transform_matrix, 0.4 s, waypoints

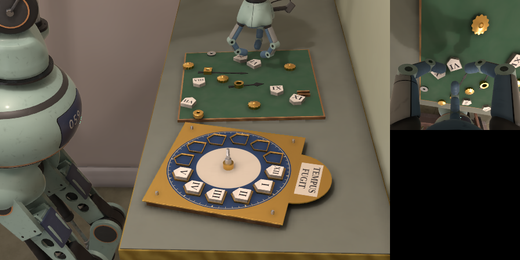R 493 232 44, -1 -1 -100, -13 -99 1, 39, tips 0 -27 133, 24 14 133, -24 14 133. Base. Camera 597 -1147 781, -16 80 -57, 99 16 -5
matrix: 0.992 -0.129 -0.012 0.493 -0.129 -0.992 -0.006 0.232 -0.011 0.007 -1.000 0.044; gripper: 0.039; thumb: 0.000 -0.027 0.133; index: 0.024 0.014 0.133; middle: -0.024 0.014 0.133
base: 0.000 0.000 0.000

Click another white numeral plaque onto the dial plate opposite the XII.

matrix: 0.992 -0.128 -0.011 0.491 -0.128 -0.992 -0.004 0.234 -0.010 0.006 -1.000 0.010; gripper: 0.038; index: 0.025 0.014 0.133; middle: -0.024 0.014 0.132
